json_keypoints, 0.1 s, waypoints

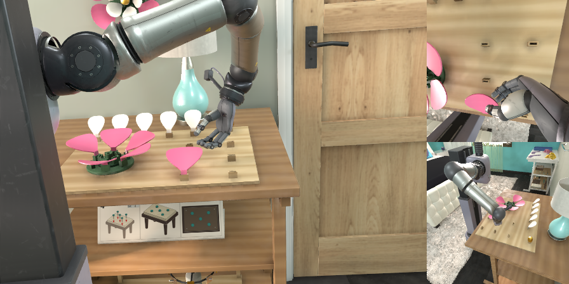R 336 -340 885, -52 79 -33, 25 -23 -94, 17, tips 13 24 105, 18 54 105, 3 54 105, -11 55 102. Base. Camera -649 -340 1237, 94 -3 -35, -6 -100 -7
{"arm": {"points": [398.5, -434.7, 924.4, 331.7, -335.6, 902.5, 341.1, -344.1, 867.4], "thumb": [12.7, 24.3, 104.7], "index": [17.6, 54.5, 105.4], "middle": [2.9, 54.0, 104.8], "ring": [-10.7, 55.1, 102.2]}, "base": [0.0, 0.0, 0.000]}

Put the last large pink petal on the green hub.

{"arm": {"points": [396.3, -446.6, 912.7, 330.1, -347.7, 888.5, 341.3, -356.0, 853.4], "thumb": [12.8, 23.8, 104.7], "middle": [2.9, 53.6, 104.8]}, "base": [0.0, 0.2, 0.000]}
